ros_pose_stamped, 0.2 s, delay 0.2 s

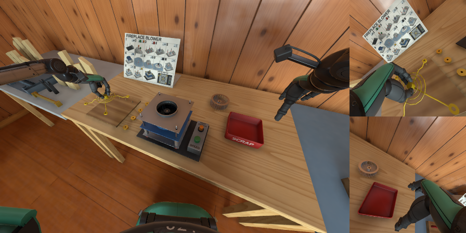R 441 -323 220, 0 0 -100, 82 -57 0, 96, tips 15 -12 123, 21 106 124, 4 106 125, -13 107 122, -28 104 102. L 600 407 113, 2 0 -100, -95 32 -2, 14, tips 14 -32 124, 23 -60 125, 7 -61 125, -10 -43 56, -22 -42 51. Base. Head 4 41. Camera 140 6 489, 66 5 -75, 7 -100 -1
right_pose: {position: {x: 0.4411, y: -0.3226, z: 0.2203}, orientation: {x: -0.886, y: -0.463, z: 0.002, w: 0.001}}
right_gripper: {position: 0.0960}
right_thumb: {thumb_x: 0.0150, thumb_y: -0.0120, thumb_z: 0.1231}
right_index: {index_x: 0.0211, index_y: 0.1056, index_z: 0.1242}
right_middle: {middle_x: 0.0040, middle_y: 0.1062, middle_z: 0.1253}
right_ring: {ring_x: -0.0125, ring_y: 0.1067, ring_z: 0.1216}
right_little: {little_x: -0.0281, little_y: 0.1044, little_z: 0.1022}
left_pose: {position: {x: 0.6003, y: 0.4074, z: 0.1128}, orientation: {x: -0.583, y: 0.813, z: -0.005, w: 0.007}}
left_gripper: {position: 0.0136}
left_thumb: {thumb_x: 0.0143, thumb_y: -0.0319, thumb_z: 0.1239}
left_index: {index_x: 0.0232, index_y: -0.0603, index_z: 0.1254}
left_middle: {middle_x: 0.0065, middle_y: -0.0607, middle_z: 0.1253}
left_ring: {ring_x: -0.0097, ring_y: -0.0428, ring_z: 0.0559}
left_little: {little_x: -0.0218, little_y: -0.0416, little_z: 0.0512}
base: {forward: 0.0000, left: 0.0000, turn_left: 0.000}
head: {pan: 0.070, tilt: 0.717}

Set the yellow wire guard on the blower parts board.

right_pose: {position: {x: 0.4409, y: -0.3228, z: 0.2205}, orientation: {x: -0.886, y: -0.463, z: 0.002, w: 0.001}}
left_pose: {position: {x: 0.5999, y: 0.4073, z: 0.0922}, orientation: {x: -0.583, y: 0.812, z: -0.005, w: 0.008}}
left_gripper: {position: 0.0004}
left_thumb: {thumb_x: 0.0152, thumb_y: -0.0461, thumb_z: 0.1198}
left_index: {index_x: 0.0215, index_y: -0.0516, index_z: 0.1225}
left_middle: {middle_x: 0.0066, middle_y: -0.0542, middle_z: 0.1229}
left_ring: {ring_x: -0.0098, ring_y: -0.0431, ring_z: 0.0558}
left_little: {little_x: -0.0212, little_y: -0.0408, little_z: 0.0520}
base: {forward: 0.0001, left: 0.0000, turn_left: 0.000}
